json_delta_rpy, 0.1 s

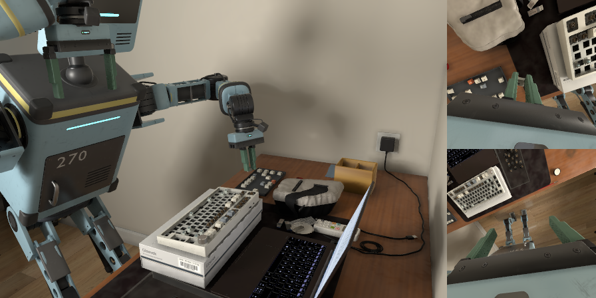R 400 -149 1216, 1 0 -100, 0 -100 0, 110. L 442 383 883, 20 -6 -98, -39 -92 -2, 16. Base. Camera 1073 -561 1319, -59 75 -31, 79 61 -2

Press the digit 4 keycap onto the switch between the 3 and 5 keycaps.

{"left": {"position": {"x": 8.7, "y": -24.3, "z": 5.0}, "rotation": {"roll": -0.3, "pitch": -0.2, "yaw": -5.9}, "grip": 0.12}}
